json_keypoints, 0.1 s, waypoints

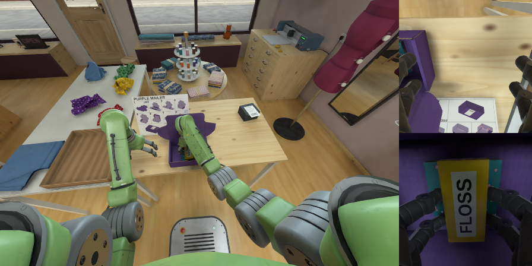R 529 35 50, 0 0 -100, -5 100 0, 46, tips 18 -31 146, 18 30 146, -18 31 146, -18 -31 146. L 450 256 195, 10 0 -100, 0 100 0, 117, tips 19 67 147, 18 -66 147, -18 -66 147, -18 67 147. Base. Camera 108 -4 776, 61 -4 -79, -7 -100 0
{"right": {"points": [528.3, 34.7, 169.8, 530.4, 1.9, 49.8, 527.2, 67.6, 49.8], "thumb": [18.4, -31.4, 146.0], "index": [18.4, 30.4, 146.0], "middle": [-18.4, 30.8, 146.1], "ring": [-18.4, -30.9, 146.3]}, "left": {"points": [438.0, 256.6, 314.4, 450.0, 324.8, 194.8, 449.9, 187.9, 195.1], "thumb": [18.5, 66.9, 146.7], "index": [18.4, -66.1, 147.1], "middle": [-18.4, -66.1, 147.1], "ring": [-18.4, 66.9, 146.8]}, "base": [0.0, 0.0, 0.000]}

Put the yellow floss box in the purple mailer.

{"right": {"points": [528.7, 34.1, 169.8, 530.0, 8.5, 49.8, 527.6, 59.8, 49.8], "thumb": [18.4, -19.3, 143.0], "index": [18.4, 10.9, 140.3], "middle": [-18.4, 12.0, 141.2], "ring": [-18.4, -9.8, 140.5]}, "left": {"points": [438.3, 255.8, 314.5, 450.1, 324.0, 195.0, 450.0, 187.4, 195.1], "thumb": [18.5, 66.1, 146.8], "index": [18.4, -65.5, 147.1], "middle": [-18.4, -65.5, 147.1], "ring": [-18.4, 66.5, 146.9]}}
